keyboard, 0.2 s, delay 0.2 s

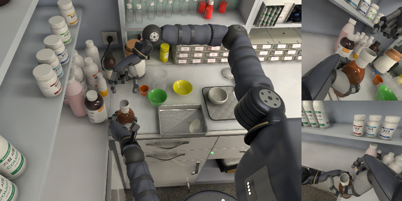R -90 649 536, 1 82 -58, -100 0 -2, 39, tips 15 10 125, 15 84 125, 6 44 74, -10 40 66, -22 39 60. L -88 792 507, 29 44 85, 95 0 -32, 64, tips 15 -13 124, 21 -92 128, 4 -91 126, -12 -90 121, -28 -97 106. Camera 884, 1 80 60, 100 -1 0

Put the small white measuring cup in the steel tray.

R> f17 s9 L> x15 little 0 3 2
